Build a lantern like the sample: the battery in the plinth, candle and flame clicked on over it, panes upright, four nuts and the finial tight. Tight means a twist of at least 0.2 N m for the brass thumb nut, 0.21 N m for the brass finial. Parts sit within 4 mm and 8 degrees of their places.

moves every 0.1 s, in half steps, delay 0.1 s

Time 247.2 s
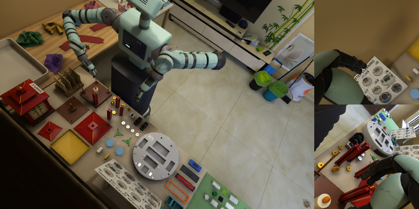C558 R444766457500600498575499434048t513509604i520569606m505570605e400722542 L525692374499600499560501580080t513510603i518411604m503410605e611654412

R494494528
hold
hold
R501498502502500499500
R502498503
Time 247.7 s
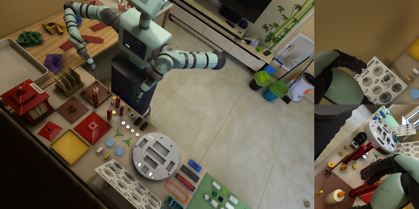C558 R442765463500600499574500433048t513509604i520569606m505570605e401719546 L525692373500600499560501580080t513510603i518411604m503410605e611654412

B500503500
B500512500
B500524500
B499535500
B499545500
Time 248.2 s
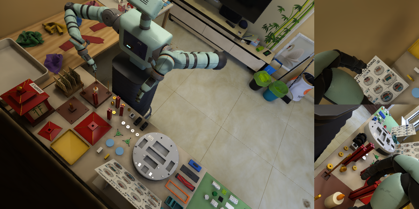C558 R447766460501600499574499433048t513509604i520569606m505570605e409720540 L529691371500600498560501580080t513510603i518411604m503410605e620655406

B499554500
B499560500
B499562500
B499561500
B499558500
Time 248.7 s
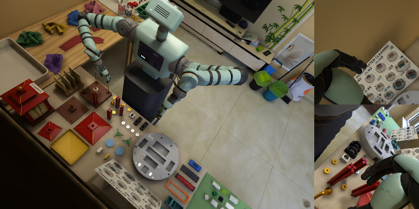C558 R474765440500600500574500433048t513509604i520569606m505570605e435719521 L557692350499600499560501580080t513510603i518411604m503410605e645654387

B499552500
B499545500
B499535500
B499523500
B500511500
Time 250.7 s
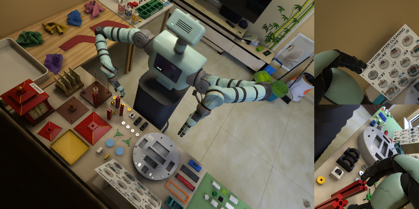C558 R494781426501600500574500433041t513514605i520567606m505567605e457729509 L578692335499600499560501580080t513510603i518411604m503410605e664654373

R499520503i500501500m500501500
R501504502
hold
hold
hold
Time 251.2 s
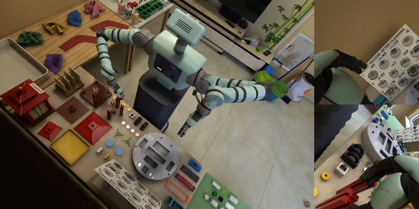C558 R494785426500600500574500433044t513511604i520568606m505568605e458731509 L578692335499600499560501580080t513510603i518411604m503410605e664654373

hold
R500496500
hold
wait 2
R503516501
R503534501500502500500
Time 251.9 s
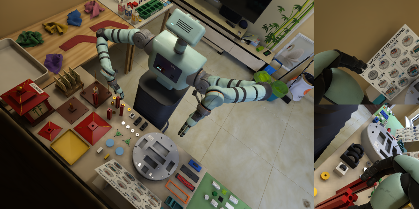C558 R494787426500600500574500433044t513511604i520568606m505568605e459732509 L578692335499600499560501580080t513510603i518411604m503410605e664654373

R501536502
R501532502
R501526502
R501520502
R501510502
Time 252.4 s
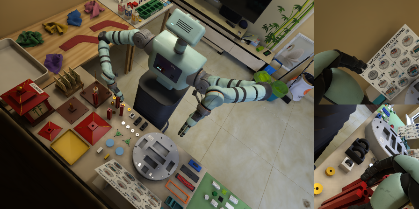C558 R494796426501600500574500432044t513511604i520568606m505568605e461737509 L577692335499600499560501580080t513510603i518411604m503410605e664654373

hold
hold
Rt501506500i498494500m498494500
Rt501510500i498495500m498496501
Rt501510500i499495500m498496501
Rt501509500i500495500m500495500
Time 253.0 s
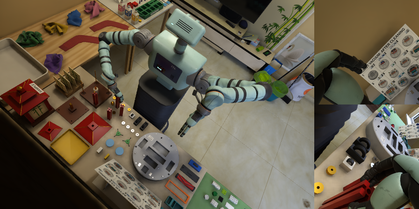C558 R494796426500600500574500432031t514519605i518563606m503564606e462738509 L577692335499600499560501580080t513510603i518411604m503410605e664654373

Ri500495500m500494500
Ri499495500m500494500
Ri499495500m500494500
Rt500503500i499495500m500494499
Rt500505499i500494499m501493498
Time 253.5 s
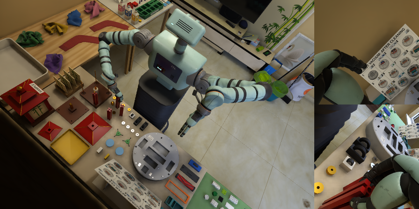C558 R494796426500600500574500432021t514523605i518557606m503556606e462738509 L578692335499600499560501580080t513510603i518411604m503410605e664654373

Rt500508498i500494499
hold
Rt499509498m500496499
R501492502t499511498
R499470503500502500500
R495442503500506500500e488470510
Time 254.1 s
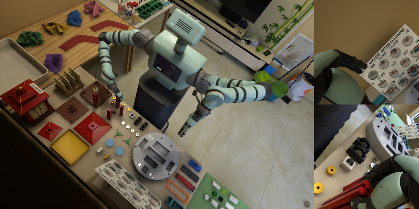C558 R494795426500600500573500432019t513523605i518555606m504554606e461736509 L577692335500600499560501580080t513510603i518411604m503410605e664654373

R481420507500516500500e484450520
R467406512500528500500
R459396514500538500500
R453390516500544500500
R447388517499550498500
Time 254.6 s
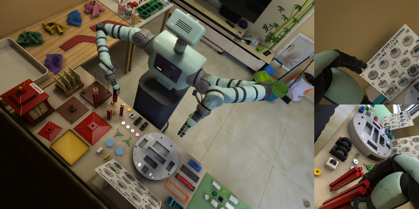C558 R486771428499600500554500416019t513524605i518555606m504555606e457713518 L577692335500600499560501580080t513510603i518411604m503410605e664654373

R447392517499552498500
R453410516500546500500
R463432512500536500500e546308483
R463440509500532500500e560316464
R446438513500540500500
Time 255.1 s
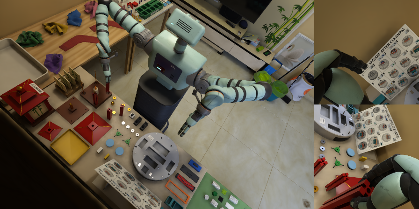C558 R474749432500600500519500402019t513524605i518555606m504555606e463675521 L577692336500600499560501580080t513510603i518411604m503410605e664654374

R421430522500550500500
R401440530498556501500
R389460535498556501500
R386484537500552500500
R389506535500546500500
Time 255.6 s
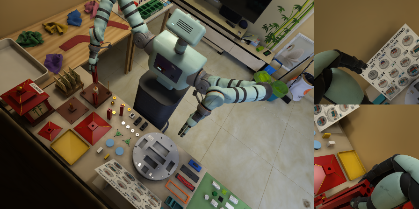C558 R448733439500600499468499405019t513524605i518555606m504555606e479651518 L578692335499600499560501580080t513510603i518411604m503410605e664654373

R407524529501538502500
R432538520503528501500e480490451
R458542513501520502500e483486440
R481542507501516502500e489480431
R496532505501510502500
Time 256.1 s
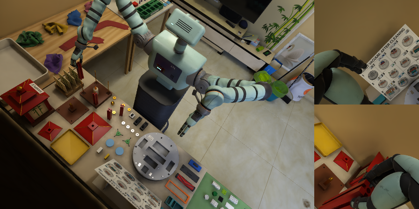C558 R429741444500600499443499418019t513524605i518555606m504555606e474650510 L577692335500600499560501580080t513510603i518411604m503410605e664654373

R501514502
hold
hold
hold
hold
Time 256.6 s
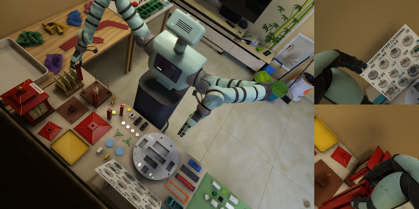C558 R428745444500600499439499420019t513524605i518555606m504555606e474648501 L577692335499600499560501580080t513510603i518411604m503410605e664654373

R502500503500496500500
R502504503500490500500
R500506504497488499500
R500506504497490499500
hold
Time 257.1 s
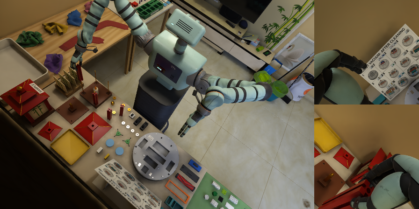C558 R428747445500600498445499417019t513524605i518555606m504555606e471654510 L577692335499600499560501580080t513510603i518411604m503410605e664654373

R501498502500498500500
hold
hold
R503496501
hold
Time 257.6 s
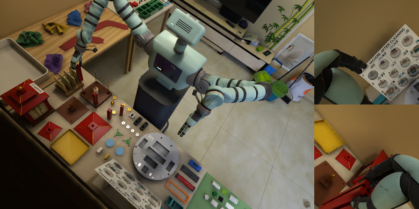C558 R428747445500600498446499416019t513524605i518555606m504555606e470655511 L577692335500600499560501580080t513510603i518411604m503410605e664654373

hold
R504496502
hold
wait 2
R500498500
R499498498
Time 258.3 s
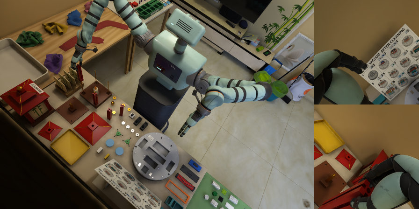C558 R428747445500600498446499416019t513524605i518555606m504555606e470655510 L577692335500600499560501580080t513510603i518411604m503410605e664654373

R500498500
R501504502
R503508501
R503508501
R502506499
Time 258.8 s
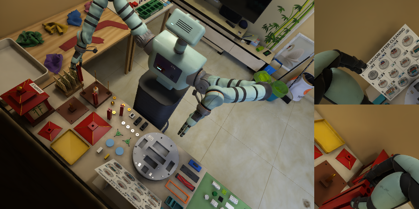C558 R428749445500600498446499416019t513524605i518555606m504555606e470655509 L577692335500600499560501580080t513510603i518411604m503410605e664654373

R501506502
R501506502
hold
hold
hold
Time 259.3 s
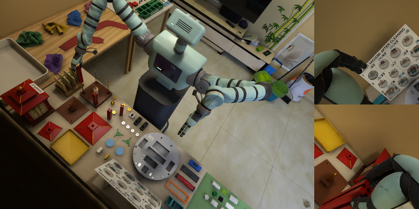C558 R428751445500600498446499416019t513524605i518555606m504555606e469655507 L577692335500600499560501580080t513510603i518411604m503410605e664654373

hold
Re499506510
Re497512518
R501498502e495516522
R501514502e489518509
